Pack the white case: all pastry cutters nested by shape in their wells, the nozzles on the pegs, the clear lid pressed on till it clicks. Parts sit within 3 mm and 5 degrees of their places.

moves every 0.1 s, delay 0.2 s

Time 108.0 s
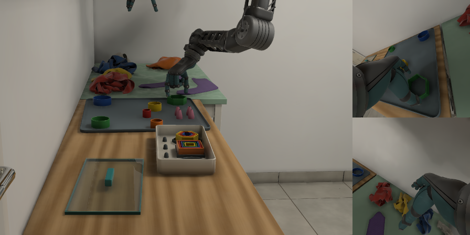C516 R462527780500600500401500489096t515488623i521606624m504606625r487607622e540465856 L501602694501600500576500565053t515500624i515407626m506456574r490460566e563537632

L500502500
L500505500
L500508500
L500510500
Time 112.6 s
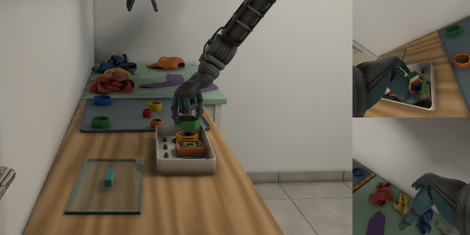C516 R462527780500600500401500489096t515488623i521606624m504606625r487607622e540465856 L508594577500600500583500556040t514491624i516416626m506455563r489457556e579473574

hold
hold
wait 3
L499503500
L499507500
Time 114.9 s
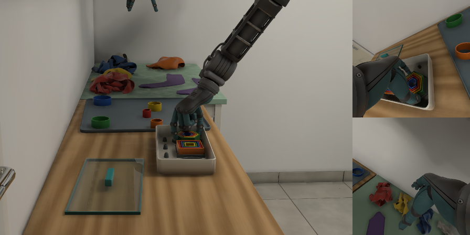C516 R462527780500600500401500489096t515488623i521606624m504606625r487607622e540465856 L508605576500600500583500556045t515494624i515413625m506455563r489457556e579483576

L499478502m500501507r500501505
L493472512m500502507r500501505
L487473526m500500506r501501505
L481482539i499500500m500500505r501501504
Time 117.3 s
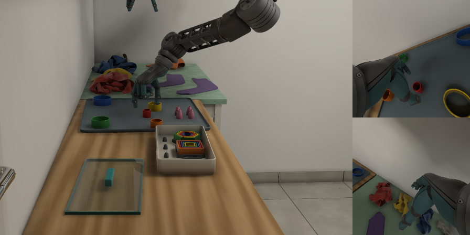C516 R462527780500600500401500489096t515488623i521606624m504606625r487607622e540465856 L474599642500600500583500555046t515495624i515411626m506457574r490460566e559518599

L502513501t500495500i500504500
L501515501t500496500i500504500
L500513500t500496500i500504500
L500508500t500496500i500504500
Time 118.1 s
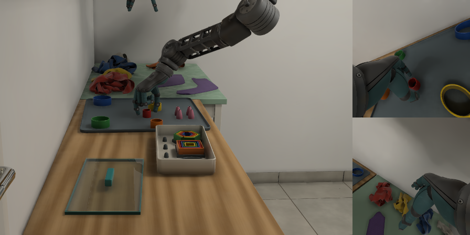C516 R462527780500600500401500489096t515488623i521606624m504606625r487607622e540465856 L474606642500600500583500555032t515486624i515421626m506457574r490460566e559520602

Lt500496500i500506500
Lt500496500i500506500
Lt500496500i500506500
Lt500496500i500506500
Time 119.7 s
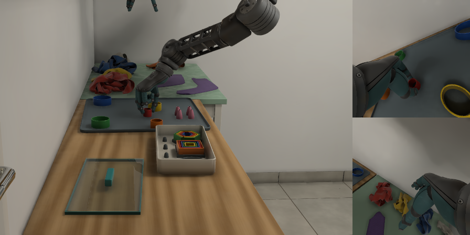C516 R462527780500600500401500489096t515488623i521606624m504606625r487607622e540465856 L474605642500600500583500555014t515476624i515437625m507457570r490460562e559520601

L512478457500494500500m500500497r500499497e513472472
L515491449500493500500e515470472
L516499444500493500500m500500497r500499498e516470475
L517500444500493499500e517470478
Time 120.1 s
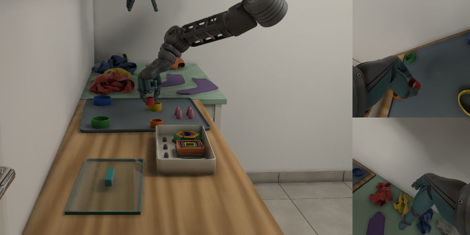C516 R462527780500600500401500489096t515488623i521606624m504606625r487607622e540465856 L478593632500600500580500560014t515476624i515437625m507456567r490459558e564512592

L516500443500493500500e515470481
L516500444500492500500m500499499r500499499e513470483
L517501444500492500500
L517500444499493500500
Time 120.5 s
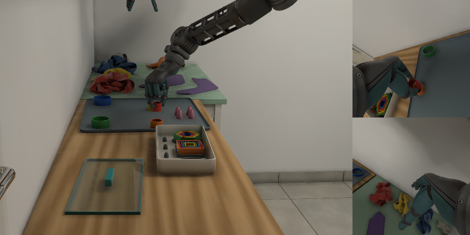C516 R462527780500600500401500489096t515488623i521606624m504606625r487607622e540465856 L485592610500600500574500568014t515476624i515437625m507456564r490458557e570499583

L517500443499493499500
L517500444500493499500
L516500444500493500500
L516500444500493500500
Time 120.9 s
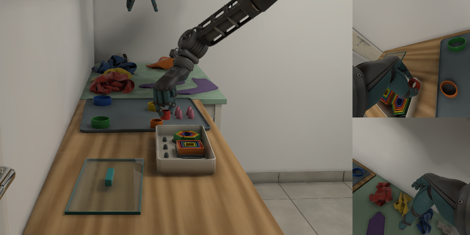C516 R462527780500600500401500489096t515488623i521606624m504606625r487607622e540465856 L492592587500600500566500575015t515476624i515437625m507455563r490457556e575488578

L516500444500492500500
L517500444500492500500
L517500444499493500500
L517500444499493500500
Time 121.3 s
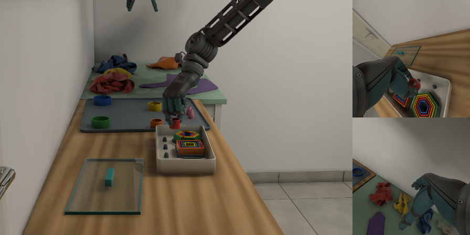C516 R462527780500600500401500489096t515488623i521606624m504606625r487607622e540465856 L499592565500600500558500581015t515476624i515437625m507455563r490457556e577479575

L516501444500493500500
L515502446500493500500
L512506459500494500500
L508509475
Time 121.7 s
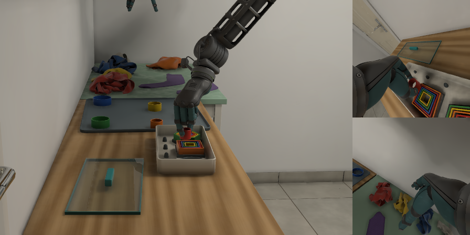C516 R462527780500600500401500489096t515488623i521606624m504606625r487607622e540465856 L507593542500600500550500587015t515476624i515437625m507455563r490457556e578476574

L503508490499498500500
hold
hold
hold
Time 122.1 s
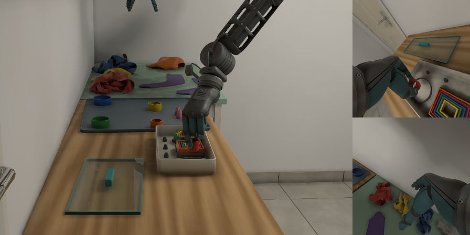C516 R462527780500600500401500489096t515488623i521606624m504606625r487607622e540465856 L511596530500600500544500590015t515476624i515437625m507455563r490457556e577479575

L500503498
L500508497
L500516499
L500521500
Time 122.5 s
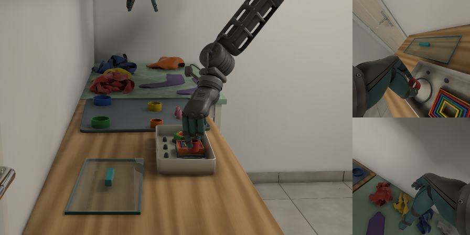C516 R462527780500600500401500489096t515488623i521606624m504606625r487607622e540465856 L511596530500600500544500590015t515476624i515437625m507455563r490457556e577480575

L500520501
L500515500
L500509499500500500500
L500506499
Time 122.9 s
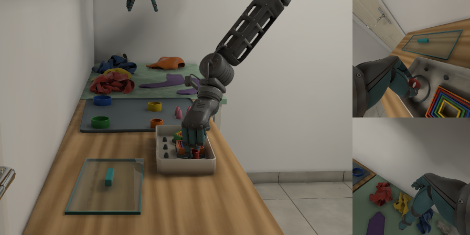C516 R462527780500600500401500489096t515488623i521606624m504606625r487607622e540465856 L511603530500600500544500590015t515476624i515437625m507455563r490457556e576487577

L500503500
hold
hold
Lt501490498i501510498
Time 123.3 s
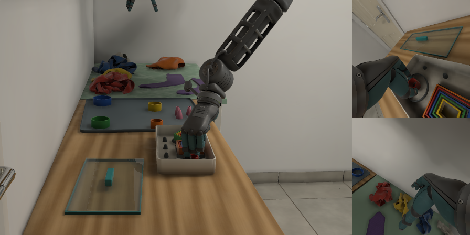C516 R462527780500600500401500489096t515488623i521606624m504606625r487607622e540465856 L511606529500600500544500590015t515476624i515437625m507455563r490457556e576490579

Lt500501500i500501500
Lt500502500i500498500
L500500500t500504500i500496500
Lt500510500i500487500m500500502r500501502
L500497500t500517500i500479499m500503504r500501505
L500487500t500511500i500484499m500502507r500502508
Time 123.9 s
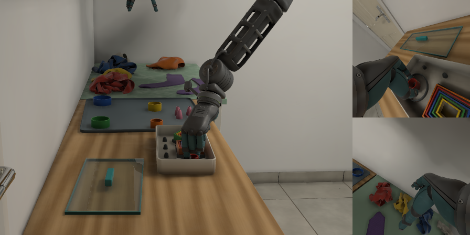C516 R462527780500600500401500489096t515488623i521606624m504606625r487607622e540465856 L511606529500600500544500590020t515479624i515433626m507455563r490457556e576490579

L499475502t500505500m499501507
L495469515i500499500m499499506r500501505
L490471532m500499504
L486483548
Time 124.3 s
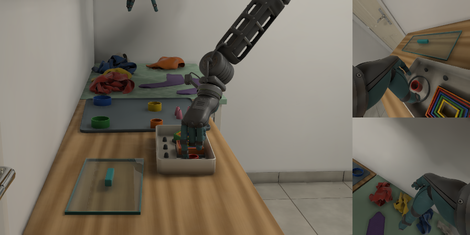C516 R462527779500600500401500489096t515488623i521606624m504606625r487607622e540465856 L510598531500600499544501590040t515491624i515415625m506457571r490460564e577482576

L484494555r500500501
L483500558m500500501e494506501
L482500558e494512503
L482499557
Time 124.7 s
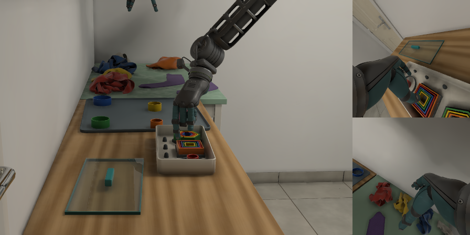C516 R462527780500600500401500489096t515488623i521606624m504606625r487607622e540465856 L504593549500600500544500590040t515491624i515416625m507457574r490460566e578478575

L484501558
L483501558
L482500558
L482500558
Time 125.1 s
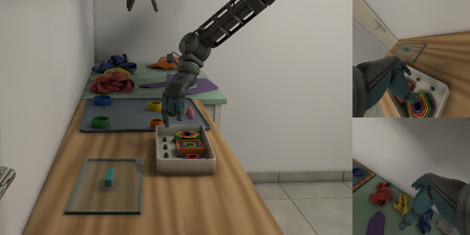C516 R462527780500600500401500489096t515488623i521606624m504606625r487607622e540465856 L496593575500600500544500590040t515491624i515416625m507457574r490460566e575487578

L483500558
L483503557e485533518
L484506554
L487513541
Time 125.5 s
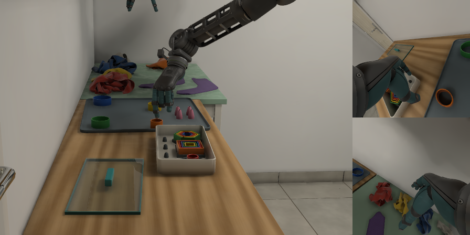C516 R462527780500600500401500489096t515488623i521606624m504606625r487607622e540465856 L488593598500600500544500590040t515491624i515416625m507457574r490460566e570500584

L493518524
L498515509
hold
hold
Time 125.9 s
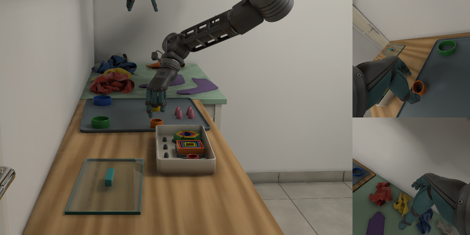C516 R462527780500600500401500489096t515488623i521606624m504606625r487607622e540466856 L484599610501600500544500590040t515491624i515416625m507457574r490460566e566510591

hold
L500504500t500496500i500506500
L500508500
L501513500t500496500
L501515500t500496500i500505500
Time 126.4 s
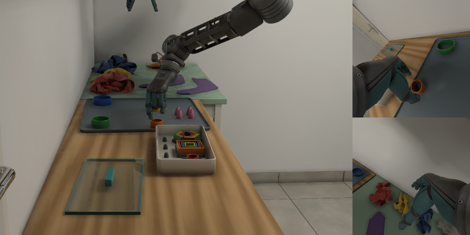C516 R462527780500600500401500489096t515488623i521606624m504606625r487607622e540466856 L484600610500600500544500590037t515490624i515419625m507457574r490460566e566511591

L500513500i500505500
L500508500t500496500i500505500
L500504500t500496500i500505500
L500501500t500496500i500504500
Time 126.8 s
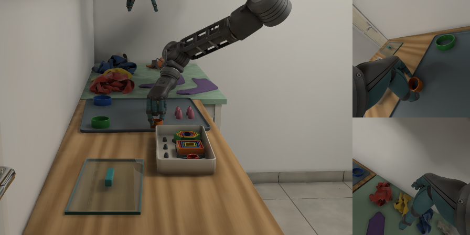C516 R462527780500600500401500489096t515488623i521606624m504606625r487607622e540466856 L484606610501600500544500590029t515485624i515425625m507457574r490460566e565513593

Lt500496500i500504500
Lt500496500i500505500
Li500503500
Lt501491498i501508498m500500498r500500498
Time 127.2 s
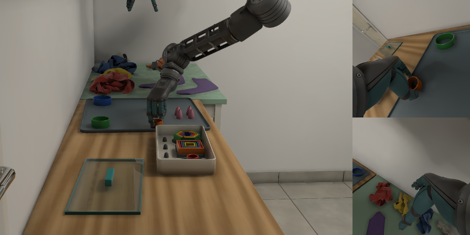C516 R462527780500600500401500489096t515488623i521606624m504606625r487607622e540466856 L484606610501600500544500590024t515482625i515429625m507457574r490460566e565513593

Lt501485497i502514496m500500497r500500497
L500498500t501483497i502516496m500500497
L500488500t501482497i502517496m500500497r500500497
L501476497t501482496m500500497r500500497
L504468484i502518495m500500497e506475480
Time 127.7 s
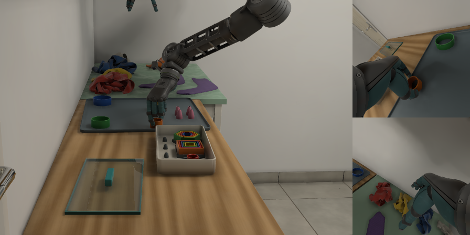C516 R462527780500600500401500489096t515488623i521606624m504606625r487607622e540466856 L484604610500600500544500590021t515480624i515430625m507457571r490460563e565513593

L509469470t501482496i503518495m500500497r500500497
L513479455i503519495m500500497
L517492447m500500497r500499497
L518499443m500500497
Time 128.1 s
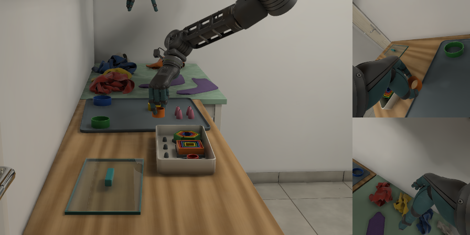C516 R462527780500600500401500489096t515488623i521606624m504606625r487607622e540465856 L488593600500600500544500590021t515479624i515430625m507457567r490460559e570501584

L517500442
L517500442m500499498r500499499
L517500443
L518500443
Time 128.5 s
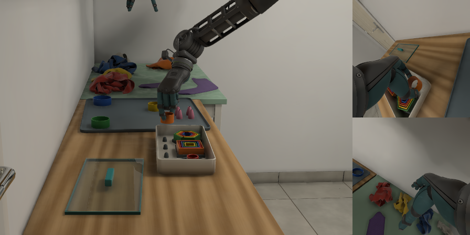C516 R462527780500600500401500489096t515488623i521606624m504606625r487607622e540465856 L495593580500600500544500590021t515479624i515430625m507457564r490459557e574491579

L518500443m500499499r500499499
L518500443
L517500443
L517501443
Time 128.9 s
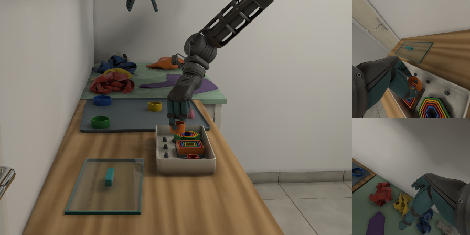C516 R462527780500600500401500489096t515488623i521606624m504606625r487607622e540465856 L503593554500600500544500590022t515479624i515430625m507455563r490457556e577479575

L517502445
L513506458
L508509474
L503508490
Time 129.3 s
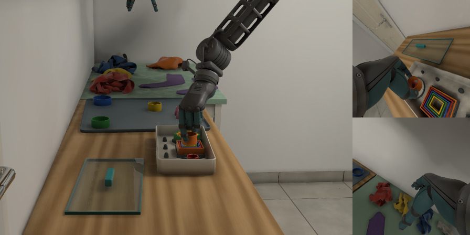C516 R462527780500600500401500489096t515488623i521606624m504606625r487607622e540465856 L510593534500600500544500590022t515479624i515430625m507455562r490457556e578477575

L501503497
L500500499
hold
hold
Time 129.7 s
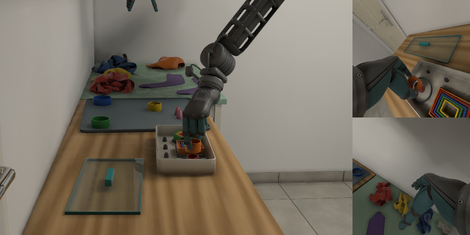C516 R462527780500600500401500489096t515488623i521606624m504606625r487607622e540465856 L511596530500600500544500590022t515479624i515430625m507455562r490457556e578479575

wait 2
L500503499
L500508499
L500515499
L499520500e495519506
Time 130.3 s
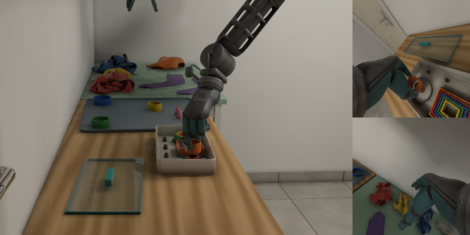C516 R462527780500600500401500489096t515488623i521606624m504606625r487607622e540465856 L511597530500600500544500590022t515479624i515430625m507455562r490457556e578481576

L499520500
L499515500
L501511500
L500506500
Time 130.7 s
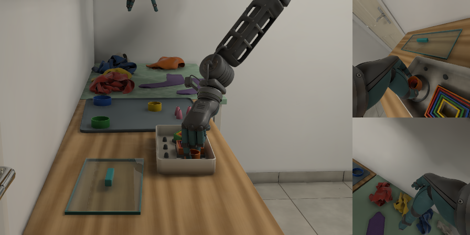C516 R462527780500600500401500489096t515488623i521606624m504606625r487607622e540465856 L511604530500600500544500590022t515479624i515430625m507455562r490457556e576488578

L499503500
hold
L500501500
hold
Lt502486497i502513497
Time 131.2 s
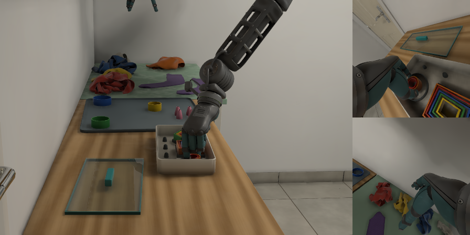C516 R462527780500600500401500489096t515488623i521606624m504606625r487607622e540465856 L511606529500600500544500590022t515480624i515431625m507455562r490457556e576489578

Lt501495499i501505499
Lt500501500i500499500
L500500501t500503500i500497500
Lt500504500i500495500
L500499500t500516500i500481500m500501505r500502504
L500497500t500514500i500482500m500502507r500503506
L500487499t500510500i500487500m500502508r500502508
L500476502t500502500m500500506
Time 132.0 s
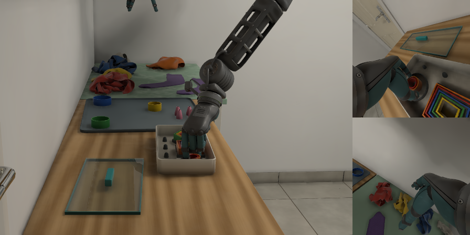C516 R462527780500600500401500489096t515488623i521606624m504606625r487607622e540465856 L511606530500600500544500590033t515487624i515423626m507455563r490458557e576489578

L497469514500501500500m500500505r500500504
L494472532500502500500
L491483547501503500500
L490493554501503500500
